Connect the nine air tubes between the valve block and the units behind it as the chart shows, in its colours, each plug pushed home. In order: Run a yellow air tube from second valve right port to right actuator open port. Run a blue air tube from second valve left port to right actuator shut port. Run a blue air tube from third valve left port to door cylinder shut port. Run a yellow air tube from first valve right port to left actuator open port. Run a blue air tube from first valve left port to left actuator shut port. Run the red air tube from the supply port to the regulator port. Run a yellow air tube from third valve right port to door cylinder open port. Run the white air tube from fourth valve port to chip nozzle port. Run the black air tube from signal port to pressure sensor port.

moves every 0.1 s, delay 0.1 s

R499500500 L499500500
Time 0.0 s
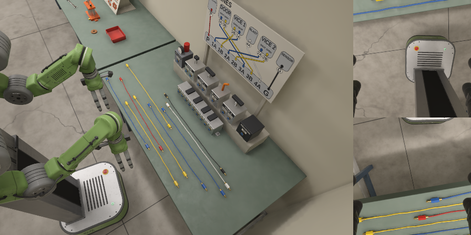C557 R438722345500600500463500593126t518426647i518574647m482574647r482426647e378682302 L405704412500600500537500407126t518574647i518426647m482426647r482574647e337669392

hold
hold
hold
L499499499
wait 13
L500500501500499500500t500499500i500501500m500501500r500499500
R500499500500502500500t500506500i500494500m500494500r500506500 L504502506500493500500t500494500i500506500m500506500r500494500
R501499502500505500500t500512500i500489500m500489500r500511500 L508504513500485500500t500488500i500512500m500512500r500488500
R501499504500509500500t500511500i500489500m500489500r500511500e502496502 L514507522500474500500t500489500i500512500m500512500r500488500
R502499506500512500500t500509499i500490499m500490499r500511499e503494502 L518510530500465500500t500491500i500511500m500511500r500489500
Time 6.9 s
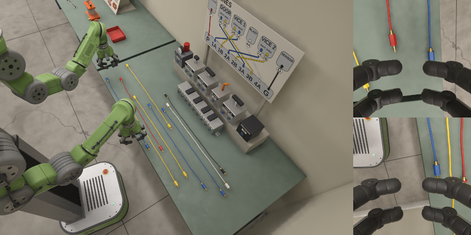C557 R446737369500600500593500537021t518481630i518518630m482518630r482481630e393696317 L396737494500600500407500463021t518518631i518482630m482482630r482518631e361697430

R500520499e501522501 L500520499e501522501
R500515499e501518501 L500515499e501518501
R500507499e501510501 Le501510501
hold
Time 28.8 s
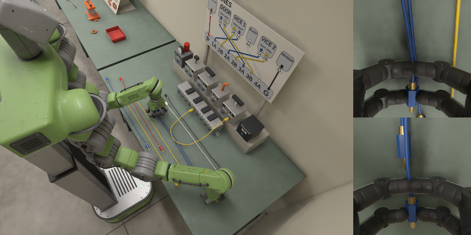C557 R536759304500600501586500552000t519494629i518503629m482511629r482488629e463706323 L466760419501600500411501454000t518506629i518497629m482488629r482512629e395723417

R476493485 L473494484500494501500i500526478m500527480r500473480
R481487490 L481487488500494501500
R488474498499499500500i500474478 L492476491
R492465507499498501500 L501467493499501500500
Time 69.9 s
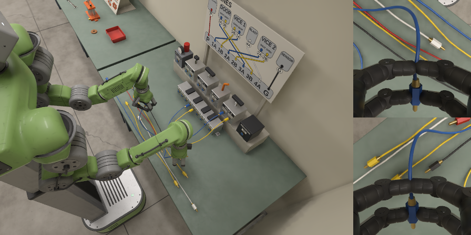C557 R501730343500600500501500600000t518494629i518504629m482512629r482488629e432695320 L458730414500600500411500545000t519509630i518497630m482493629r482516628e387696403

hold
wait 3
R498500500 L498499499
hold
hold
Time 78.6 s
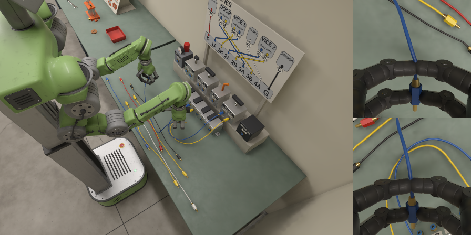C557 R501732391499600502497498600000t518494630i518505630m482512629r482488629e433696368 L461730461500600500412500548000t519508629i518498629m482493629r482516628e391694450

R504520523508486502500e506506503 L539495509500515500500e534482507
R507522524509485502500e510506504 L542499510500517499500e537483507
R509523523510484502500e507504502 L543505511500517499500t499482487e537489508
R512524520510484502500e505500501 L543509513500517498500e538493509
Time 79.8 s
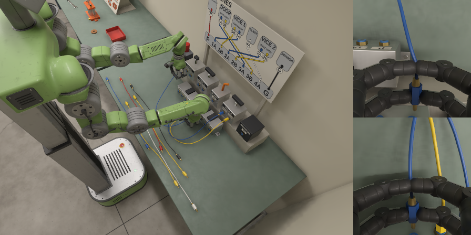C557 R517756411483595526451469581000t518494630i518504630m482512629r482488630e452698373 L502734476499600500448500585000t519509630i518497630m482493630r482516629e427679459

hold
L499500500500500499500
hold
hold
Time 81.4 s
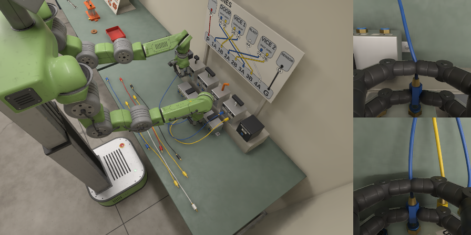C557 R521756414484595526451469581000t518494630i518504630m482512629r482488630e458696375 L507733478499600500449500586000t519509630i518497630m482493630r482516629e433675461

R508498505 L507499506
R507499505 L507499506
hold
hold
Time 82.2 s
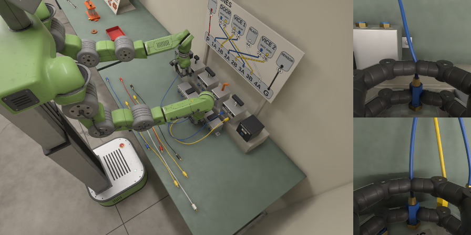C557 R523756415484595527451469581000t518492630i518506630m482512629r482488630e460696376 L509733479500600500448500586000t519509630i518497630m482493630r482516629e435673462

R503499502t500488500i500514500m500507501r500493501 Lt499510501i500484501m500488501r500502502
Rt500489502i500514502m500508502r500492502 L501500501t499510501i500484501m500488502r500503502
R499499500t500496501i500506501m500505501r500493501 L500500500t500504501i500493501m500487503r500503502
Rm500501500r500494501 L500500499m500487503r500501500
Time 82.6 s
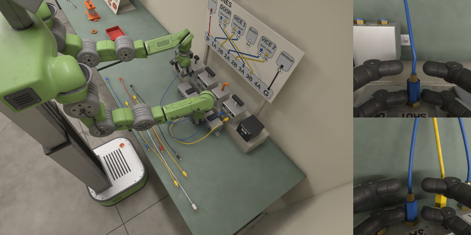C557 R523755416484595527451469581023t518480631i518519631m482519631r482482630e460696376 L510733480501600500449500586023t518520631i518480631m482486629r482518631e435674462

R501498498t500501500i500499500 L500499498t500499500i500501500m500488503
R501495497 L499496498m500488504
R501486494 L497486497
R499477490500501500500 L493475496500499501500m500497502
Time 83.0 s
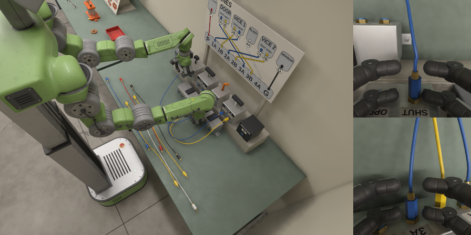C557 R524753415484595527451469581022t518481631i518519631m482519630r482479631e459695375 L510731479500600500449500586022t518519631i518481631m482475632r482519631e434673462

R492468486499504500500 L483472492500493500500m500504500
R484465484498508501500r500502500 L472477488500487500500m500507499
R476468483496512501500r500503500 L465488486500483501500m500507498
R472474483496516501500 L465498486500481501500
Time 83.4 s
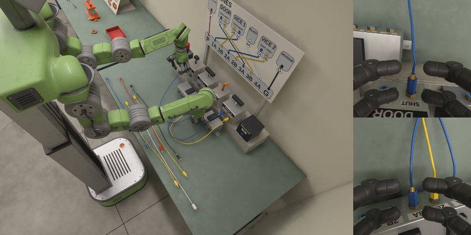C557 R517739408488596525462472588021t518481631i518518631m482518630r482480631e453693372 L499722475500600500434500575022t518519631i518481631m482480631r482519631e426675459

R472481483495517501500 L467507487499480501500
R476486481495517502500 L468510487499480501500
R481492477495517502500 L468512488500480501500
R485496472496518502500 L468514488500480501500
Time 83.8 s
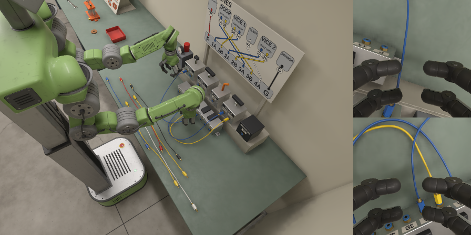C557 R509734399493597522485477596021t518481631i518518631m482518630r482481631e442693368 L487726470501600500416501554022t518519631i518481631m482481631r482519631e415684456

R489501467496518501500 L468515488500480501500e474517492
R494505464495517501500 L468516488500480501500e472516493
R497509462495517501500 L468517488500480501500
R499511462495517501500 L469517489499480501500
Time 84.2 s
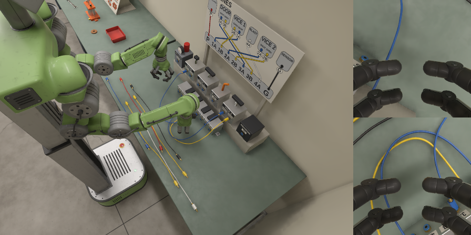C557 R507737384497598518510482598021t518481631i518518631m482518630r482481631e435695364 L474732465500600500404500528022t518519631i518481631m482481631r482519631e402691453

R499512462495517501500e493504493 L469516489499481501500e471515493
R499511461495517501500e494502494 L469517489500481501500e470513493
R499510461495517501500 L469517489500480500500e469512493
R499511462495518500500e498502497 L469516489500480500500e470515494
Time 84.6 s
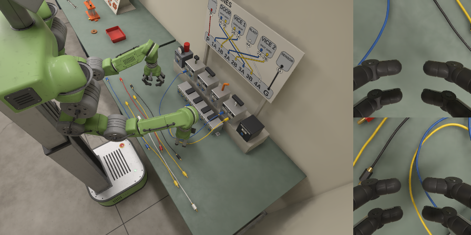C557 R507742368498599513534489593021t518481631i518518631m482518630r482481631e433697362 L461739461501600500400501500022t518519631i518481631m482481631r482519631e390698450

R500511462495518500500 L468516488500481501500
R500511462495517500500 L469516489500481501500
R500512462495517500500 L469517489499480501500
R500513462495517500500 L470517489499480500500
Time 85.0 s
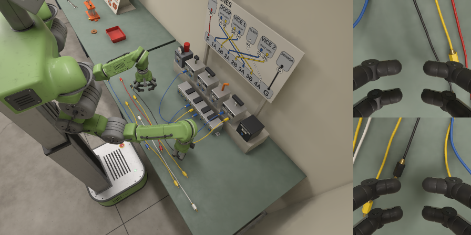C557 R507746354500600507553494584021t518481631i518518631m482518630r482481631e432699360 L450745457500600500403500476022t518519631i518481631m482481631r482519631e377704448

R500513463495517501500 L470516488500481500500
R499512465495516501500 L470515489500482500500
R499510470496514500500 L474513491500484501500
R499509477497511500500 L480511493500488501500
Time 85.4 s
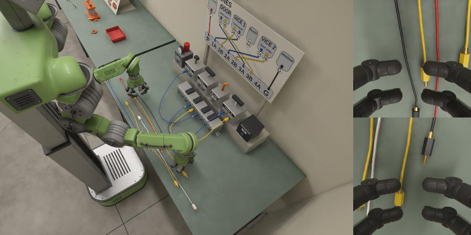C557 R507751340500600502571499570021t518481631i518518631m482518630r482481631e433702357 L439751452501600500412501452022t518519631i518481631m482481631r482519631e365710446

R500504488 L489506496500493501500
R499501496 L495502499
R499499500499500499500
hold
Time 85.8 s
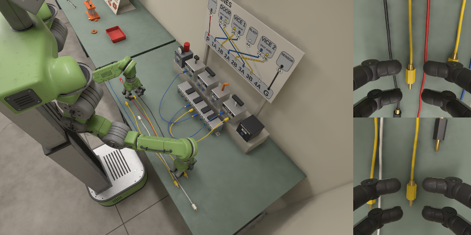C557 R507753336500600500575500567021t518481631i518518631m482518630r482481631e433702357 L436753451500600500416500446022t518519631i518481631m482481631r482519631e362711446

hold
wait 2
L500500500
R500499501
hold
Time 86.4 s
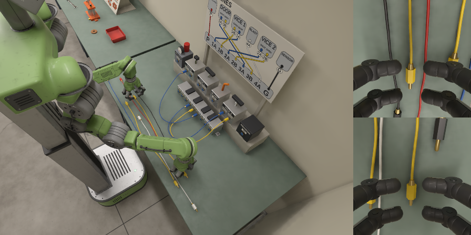C557 R507753337500600500575500567021t518481631i518518631m482518630r482481631e433702357 L436753451500600500415500447022t518519631i518481631m482481631r482519631e363711446

hold
hold
R498512499500504500500 L499512502500500499500
R498524499500506500500 L499524503
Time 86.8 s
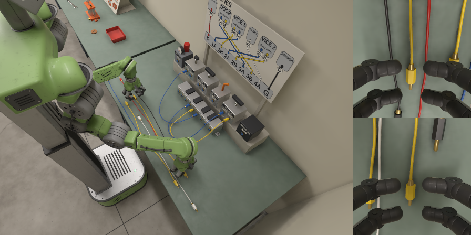C557 R507754337500600500576500565021t518481631i518518631m482518630r482481631e433703357 L436755452500600500415500447022t518519631i518481631m482481631r482519631e362712446

R498529499500505500500 L499529502500501499500
R499524500500503500500 L499525500
R499517500 L499517500
R499508500 L498509500
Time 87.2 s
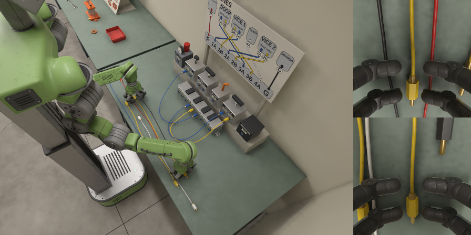C557 R507764336500600500579500561021t518481631i518518631m482518630r482481631e433707357 L437764452500600500415500447022t518519630i518481631m482482631r482519630e361716446

R499503500 Lt500501501i500501500m500501500r500499500
Lt500499500i500505498m500505498r500495499
Lt500496499i500510496m500510496r500492497
Lt500495498i500511495m500511495r500490496
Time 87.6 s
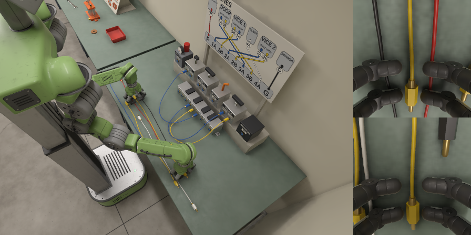C557 R507765336500600500579500561021t518482630i518518630m482518630r482482630e433708357 L436765452501600500415501447018t518518628i518484630m482484630r482516629e361716446

Rm500500501 Lt500496500i500506498m500506498r500494498
L500503501t500499502i500500501m500502500r500498501
Lr500497501
Rt500504500i500496500m500495500r500505500 Lt500500502m500504500
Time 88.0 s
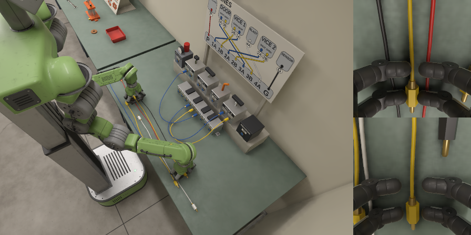C557 R507765336500600500579500561021t518482630i518518630m482518630r482482630e433708357 L436765452501600500415501447008t518513628i518490628m482487629r482514628e361716446

Lt500499501i500501500r500496500
Rt500504500i500495500 Lr500495500
R499502501t500503501i500496501m500496501r500504501 Lm500504499
Ri500496501m500501501r500499501 Lt500499501m500505499
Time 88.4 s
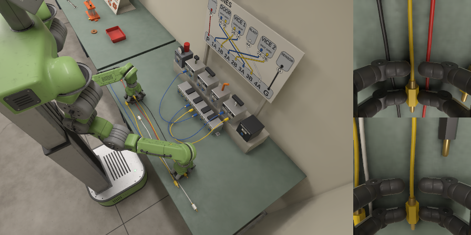C557 R507765336500600500579500561011t518486630i518513630m482514630r482486630e433708357 L436765452501600500415501447006t518513628i518491628m482487629r482514629e361716446

Rt500503500i500496500m500501500
Rt500504500i500495500r500499500 Lt500499501
Ri500495500 Li500501500r500494499
Rt500503500i500496500
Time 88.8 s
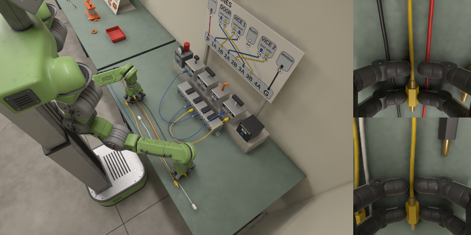C557 R507765336500600500579500561002t518490630i518509630m482515630r482485630e433708357 L436765452501600500415501447005t518512628i518491628m482487629r482514629e361716446

Rt500503500i500495500 Lt500499500
hold
Rt500504500i500495500
Rt500502498i500495497m500495498r500505498
Rt500510493i500484489m500483491r500517491
Rt500516487i500475479m500474482r500526481
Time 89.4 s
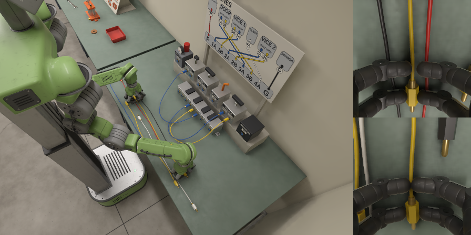C557 R507765336500600500579500561000t518492630i518507630m482514630r482486630e433708357 L436765452501600500415501447004t518512628i518492628m482487629r482514629e361716446

Rt500518486i500473477m500473480r500527479
R499498501r500527480 L500499500
R498493502t500515489i500477482m500477485r500524484 L501491499
R498484503i500477482m500476484r500525484e499499500 L503478497i500501500m500506498e505489501
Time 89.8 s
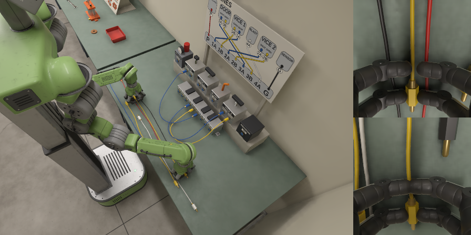C557 R507764337500600500579500561000t518494628i518503628m482512628r482488628e433708357 L437763452501600500415501447004t518511628i518492628m482488630r482512630e361716446

R497475504t500515489i500477481m500475483r500525483 L504464495499502500500t500499500m500506498r500494498
R497470506500498500500t500516488i500476480m500474482r500526482 L509459492499505499500t500498500i500502500m500507497r500493497
R497478506i500475479m500473481r500527481 L508473493500505499500i500503499m500507496
Re501491500 L504490497500503499500t500498500m500508496r500492496e506497500
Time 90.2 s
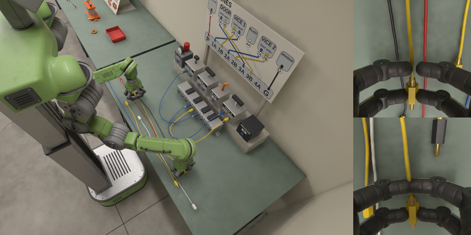C557 R506754339500600500578500563000t518494629i518504629m482512629r482489629e432705358 L440750449502600500413501452000t518510628i518494628m482488630r482512630e365710446

Rt501517487r500527480 L500499500t500498499i500503498m500509495r500491495
Rm500473480 Lt500498499m500510495r500490495
R499499500i500474479 Li500503498m500511494r500489494
Li500502499m500510495r500490495
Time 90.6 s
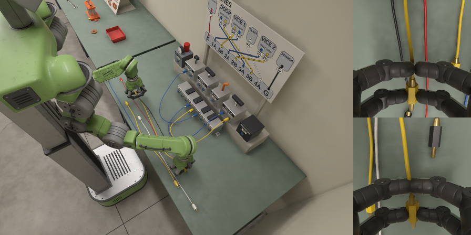C557 R506754339500600500578500563000t519494629i518504629m482512629r482489629e432704358 L440750449502600500412502452000t518508628i518495627m482488630r482512630e366710446

Rt499517487 Lt500503501i500496502m500504498r500496498
Lt500503502i500495503m500503499r500497499
hold
Lt500494496i500509494m500514491r500485491
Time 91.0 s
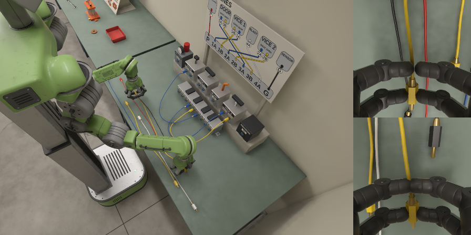C557 R506754339500600500578500563000t518494629i518504629m482512629r482489629e432704358 L440750449502600500412502452003t518511629i518492629m482488631r482512631e366710446

Lt500492495i500512493m500515490
Lt500492496i500512493m500518490r500482490
Ri500474478 Lt500496499i500506498m500515492r500485492
Lt500500501i500501501m500509496r500491496
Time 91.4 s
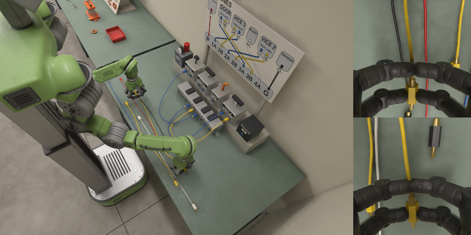C557 R506754339500600500578500563000t518494629i518504629m482512629r482489629e432704358 L440750449502600499412502452000t518507628i518496627m482488631r482512631e366710446

Lt500504502i500496502m500505498r500496498
R499498503500498500500e501505500 L502497499500502499500
R500496508500495500500 L508493496500507498500t500502501
R501494514500491500500 L516489492500512498500t500493496i500509494m500515491r500485491
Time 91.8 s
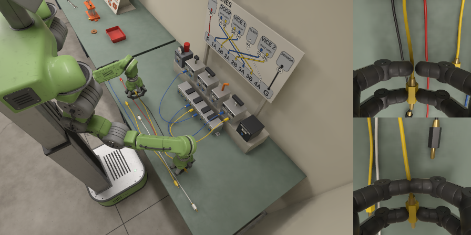C557 R506753341500600500575500566000t518494629i518504629m482512629r482489629e432705358 L442748448504600499409503458002t518511629i518492629m482488631r482512631e367710446

R502493519500488500500 L522485490499516497500t500487492i500518488m500523484r500477484
R503493522500487500500 L525483489499518496500
R503491524500486500500 L525482489499519495500t500495496i500509494m500518488r500481488
R503491524501485500500 L525483488499519495500t500499500i500503498m500513493r500487493
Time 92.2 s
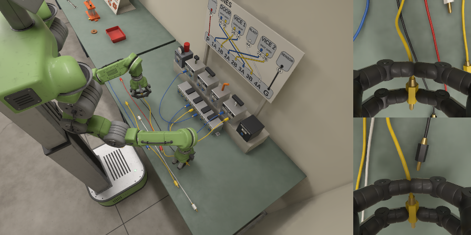C557 R508750349500600499563501577000t518494629i518504629m482512629r482489629e433703359 L452742444507600497403506479000t518507627i518496627m482488631r482512631e375707446

R502491524501484500500 L526483488499520495500t500504502i500497501m500507497r500493497
R502492524501484500500 L526485488499520495500t500505502i500495502m500504498r500496498
R503491524500485500500 L526488488499519495500
R503491524500485500500 L526492488499519496500t500495497i500507496m500515491r500485491
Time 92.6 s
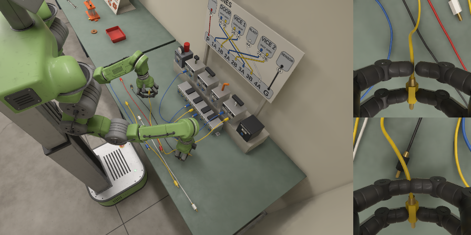C557 R510747360500600499542501591000t518494629i518504629m482512629r482488629e434701361 L464736438512599493401513510004t518512629i518492629m482488631r482512631e385705445

R503490525500485500500 L527496488499519496500t500486491i500519487m500525482r500475482
R503491525501485500500 L528500487498519495500t500484489i500521483m500528477r500472478
R503491524501485500500 L528504487498519495500t501489493i500516488m500527480r500474480
R502491524501484500500 L528508489499520495500t501494496i500511492m500522485r500478485
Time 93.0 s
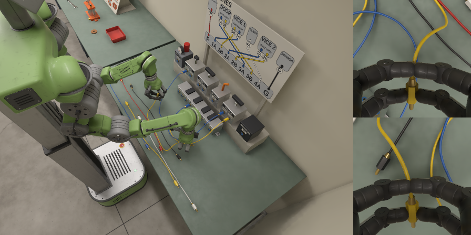C557 R511744369500600500524500597000t518494629i518504629m482512629r482488629e437699363 L475737433514598488407518533000t518507627i518496626m482488631r482512631e394704444

R502491524500484500500 L527511491499519495500t500498499i500506496m500516490r500484490
R503491525500485499500 L526513493499519494500t500502501i500500499m500511494r500490494
R503491525500485499500 L524515497499519494500t500506503i500494503m500504498r500496498
R503490525501485500500 L522518501499519495500
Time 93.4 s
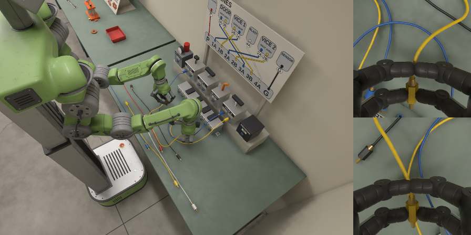C557 R513740379500600500502500600000t518494629i518504629m482512629r482488630e439696366 L486742429516597482421523557000t519509628i518495627m482489631r482512631e402704444

R502490524501485500500 L521520506498519495500t500501500i500499500m500509495r500491495
R502491523501485500500 L520522509498519495500t500490493i500513490m500520486r500480486
R502492522500486500500 L519524512499518495500t500483488i500523481m500529477r500471477
R502492519500488500500 L518522514499515495500i500520484m500530475r500470476
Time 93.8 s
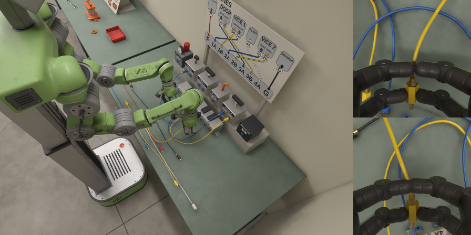C557 R515737388500600500481500598000t518494629i518504629m482512629r482488630e442693369 L495751432516596476440528575000t519507626i518496625m482489631r482512631e409703446

R501494515500491500500e505491505 L517518514499511496500t500491495i500515490m500526481r500474481e508501506
R500495510501494499500 L512511510500507497500t500495498i500510494m500521486r500479486
L506505505t500499500i500504498m500515491r500485491
L500501502t500503502i500498501m500509495r500491495
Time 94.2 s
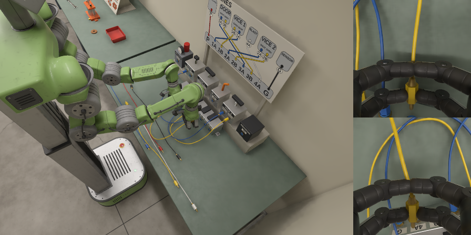C557 R515735393500600500472500596000t518494629i518504629m482512629r482488630e443691370 L501756436516595474451531581000t519507626i518496626m482489631r482512631e414702448

Lt500506503i500493503m500504498r500496498
hold
Lt499500500i500500499m500509495r500491495
Lt500490494i500514491m500520486r500480487
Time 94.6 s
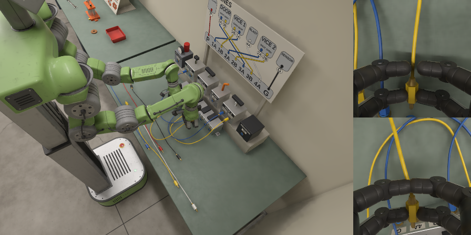C557 R515735393500600501472499596000t518494629i518504629m482512629r482488630e443691370 L501756436516595474450531581006t519512629i518490628m482488631r482512631e414703448

Lt500483488i500524482m500529477r500471477
L499499500t500485490m500530476r500471476
R499499500499500500500 Lt500491494i500515489m500526480r500474480
Lt500495497i500510493m500521485r500479486
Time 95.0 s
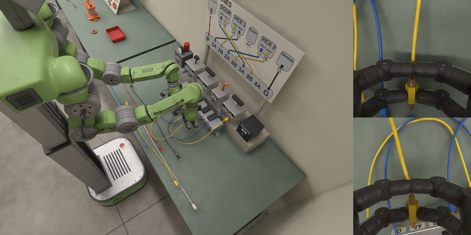C557 R515735393500600500472500596000t518494629i518504629m482512629r482488630e443691370 L501756436516595474450531581000t519506626i518495626m482488631r482512631e414703448

Lt500499499i500505497m500516490r500484490
Lt500503502i500499501m500510495r500490495
Rt501519485i500473476r500528479 Lt500507503i500493503m500505498r500496498
hold
